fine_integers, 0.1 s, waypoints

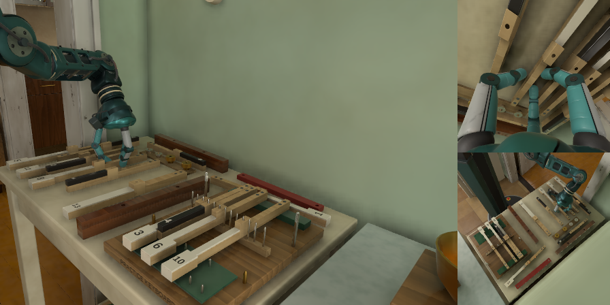R 518 -190 19, 0 0 -100, 62 79 0, 30, tips 0 -23 152, 20 11 152, -20 12 152. Base. Camera -321 -524 358, 94 5 -33, 7 -100 6
51774,-19006,1888,-10276,-29685,60,2962,0,-2330,15198,1975,1140,15236,-2012,1162,15245,0,0,0

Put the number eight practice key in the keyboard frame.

51790,-18957,1877,-10155,-29655,40,3006,0,-2351,15205,1999,1139,15244,-2029,1198,15256,-32,1,7
